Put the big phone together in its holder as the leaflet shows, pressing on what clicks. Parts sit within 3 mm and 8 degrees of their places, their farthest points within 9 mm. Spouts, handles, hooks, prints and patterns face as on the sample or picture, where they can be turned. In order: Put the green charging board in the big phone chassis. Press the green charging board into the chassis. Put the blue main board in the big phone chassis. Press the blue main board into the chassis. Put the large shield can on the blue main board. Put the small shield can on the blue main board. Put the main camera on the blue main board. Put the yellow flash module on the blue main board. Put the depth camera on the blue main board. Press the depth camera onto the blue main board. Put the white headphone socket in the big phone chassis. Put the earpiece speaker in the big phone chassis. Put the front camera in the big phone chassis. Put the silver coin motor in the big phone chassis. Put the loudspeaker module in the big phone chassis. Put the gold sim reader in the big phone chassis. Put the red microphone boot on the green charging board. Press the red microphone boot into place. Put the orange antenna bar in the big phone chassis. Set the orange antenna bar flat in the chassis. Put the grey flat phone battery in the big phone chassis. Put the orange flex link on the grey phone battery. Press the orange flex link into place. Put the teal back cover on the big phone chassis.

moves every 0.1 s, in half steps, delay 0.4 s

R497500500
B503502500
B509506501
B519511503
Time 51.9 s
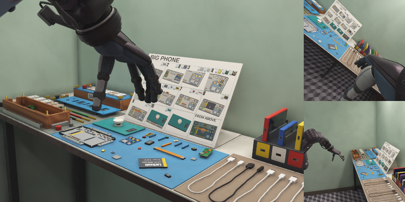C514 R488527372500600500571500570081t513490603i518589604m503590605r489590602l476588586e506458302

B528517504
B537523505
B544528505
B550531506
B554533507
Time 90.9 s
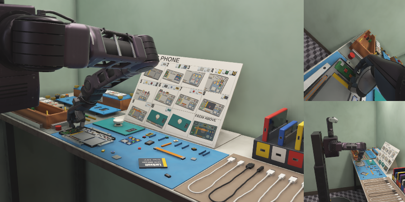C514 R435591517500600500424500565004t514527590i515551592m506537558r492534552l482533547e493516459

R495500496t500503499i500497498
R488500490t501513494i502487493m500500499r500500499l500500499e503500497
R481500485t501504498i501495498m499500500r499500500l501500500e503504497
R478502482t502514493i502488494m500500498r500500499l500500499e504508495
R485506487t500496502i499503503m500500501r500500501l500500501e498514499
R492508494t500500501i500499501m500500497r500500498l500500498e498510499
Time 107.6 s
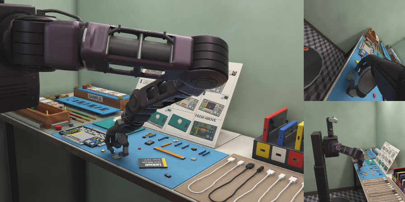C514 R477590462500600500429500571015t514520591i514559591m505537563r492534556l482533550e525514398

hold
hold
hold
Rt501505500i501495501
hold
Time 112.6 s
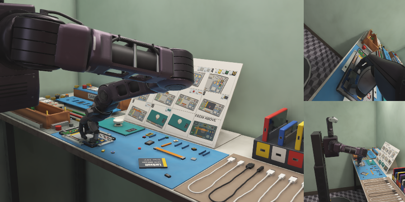C514 R451591491500600500426500568010t515523590i515554591m505538554r492535548l482535544e514523434

R497522500
R497512500t502516495m500500499r499501499
R497506500
R497502500
R498500499
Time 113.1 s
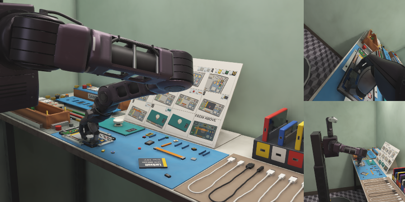C514 R451592491500600501426499568010t515523589i515554589m505537554r492536548l482535543e513523434

Rt501517492
hold
hold
R499502502t501509496i502491496
Rt500499500i500499500
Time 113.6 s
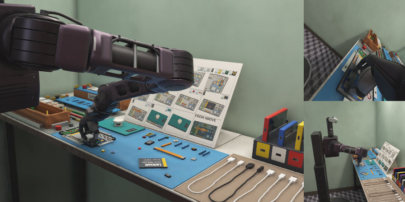C514 R451591491500600500426500567010t515523591i515553591m505537553r491537547l482535543e514523434

Rt500497500i500502500
Ri499503500
hold
hold
R498500499
R497496500
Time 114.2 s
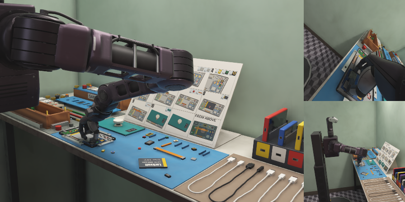C514 R451591491500600500426500568011t515522591i515553591m505537553r491537547l482535543e514523434

R497494500
R497494500t500501500i500501500m500499503r500499502l500500501
R497494500m500499506l501498503
Rm500499506r500498505l501498504
Rm500500505r500499503l500499502
Rm500500504l500500501
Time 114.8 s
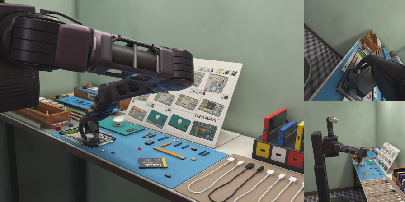C514 R451591491500600500426500567014t514521591i514556592m505537553r491537547l482535543e514523434

Rr500500502l500500501
Rm500500502
Rl500500501
R501496498500502500500t500502499i500498499r500499503l501500503
R507488498498506499500t500508497i501492497m500500498r500500501l501500501
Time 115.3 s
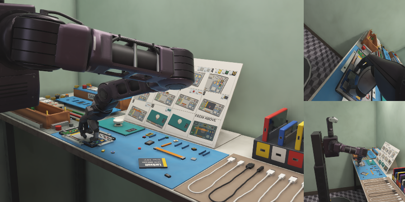C514 R451590491500600500426500568013t514522591i514557592m505536560r491535551l482533546e514522434

R522482492498512496500t500504499i501496499m500501500r500500502l501500502
R543482486495522493500t501509497i502492497m500500498r500500499l500500499
R562488478492530494500t500497502i499503502m500500501r500500501l500500501
R571494473492534494500m500500501
R575496471492536494500e523486444
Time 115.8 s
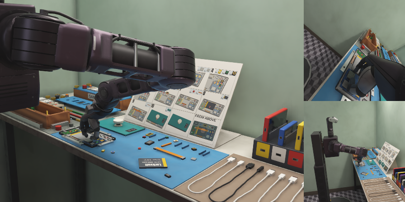C514 R453589490500600499428501570006t514526589i515553590m505536561r491534554l482533549e514522433

R577498473492538494500
R577498476493536496500
R578500474494538498500
R580498472494538498500
R579500470497538497500
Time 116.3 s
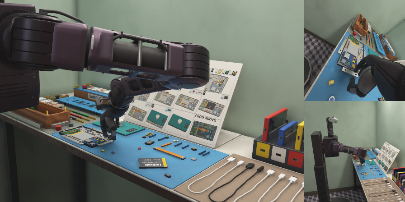C514 R470586484505600492451509587009t514524590i514555592m505537562r491534555l482533550e520519421

R578500471498538499500
R578500471500536500500
R580498472503538500500e503490443
R580500472504538498500
R578500471507536498500
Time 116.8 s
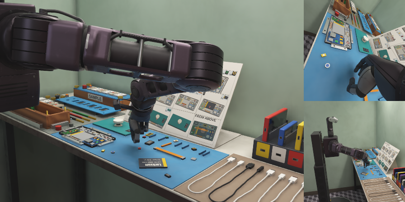C514 R492586476502599487483514598009t514524591i514555592m505537562r491534555l482533550e524517405

R578500471507536498500
R577500470508538496500
R574502473508536496500
R567502475508532496500
R558502477508528496500
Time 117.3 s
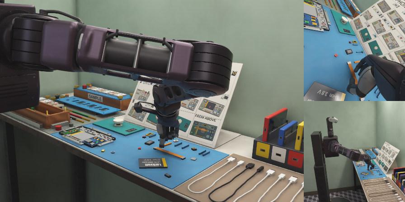C514 R513586469498600490517510598009t514524591i514555592m505537562r491534555l482533550e524516390

R542504483507522495500
R529508490505516497500
R514510496
hold
R499504502
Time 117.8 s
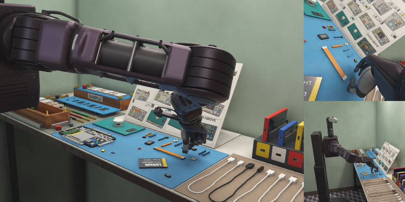C514 R531587462499600498545502589009t514524591i514555592m505537562r491534555l482533550e522517380

hold
hold
R497500500
hold
hold
